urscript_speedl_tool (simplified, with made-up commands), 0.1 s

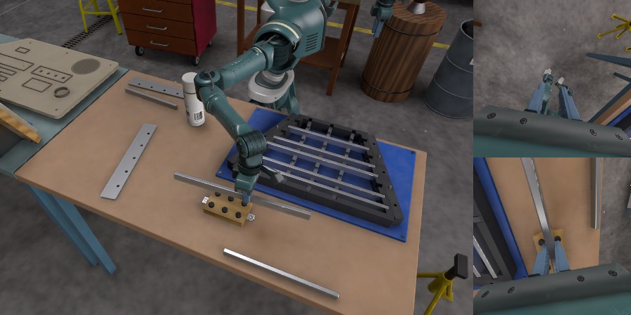R 31 819 560, -3 100 -9, -35 -9 -93, 12. L 602 727 1355, 0 100 1, -9 1 -100, 28. Base. Camera 936, 0 75 66, 100 0 0

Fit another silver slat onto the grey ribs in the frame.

right: speedl(in_tool([0.152, -0.178, -0.016, 0.13, -0.01, 0.04]), a=5)
right: rq_move(255)
left: speedl(in_tool([0.000, 0.000, 0.000, 0.00, 0.00, 0.00]), a=5)
left: rq_move(190)
set_base([0.000, 0.000, 0.00])
